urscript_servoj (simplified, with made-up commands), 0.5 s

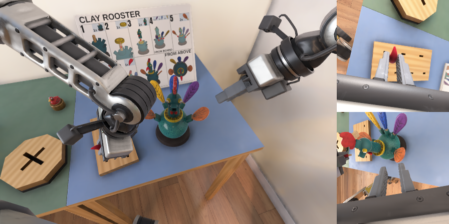R joints 104 46 -103 115 -71 50 -159, 407 -48 201, 7 56 -82, 69 -62 -37, 23. L joints 106 33 -124 134 -90 93 43, 269 220 100, -5 51 -86, 83 50 25, 15. Torso joints 359. Base. Head 13 50. Camera 115 18 467, 62 15 -77, 23 -97 0
right: servoj([1.8215, 0.8018, -1.7981, 2.0134, -1.2425, 0.8782, -2.7794])
right: rq_move(202)
left: servoj([1.8499, 0.5688, -2.1633, 2.3455, -1.5755, 1.6174, 0.7434])
left: rq_move(220)
set_torso([0.359])
set_base([0.000, 0.000, 0.0000])
set_head([0.2324, 0.8746])

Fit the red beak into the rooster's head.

left: servoj([1.9307, 0.4833, -2.0438, 2.4351, -1.5769, 1.6481, 1.1979])
left: rq_move(229)
